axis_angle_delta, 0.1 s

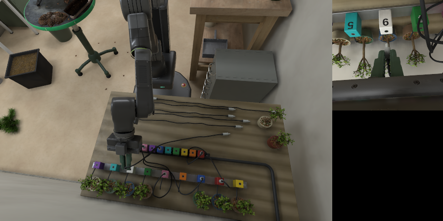R 740 26 109, 70 -1 -71, 1 100 0, 8. Base. Camera 784 221 740, -40 -11 -91, -11 99 -7

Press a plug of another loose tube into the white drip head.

position: -0.1 0.0 -1.4; rotation: 0.19 -0.97 -0.11 0.3; gripper: 0.0
base: 0.0 0.0 0.0
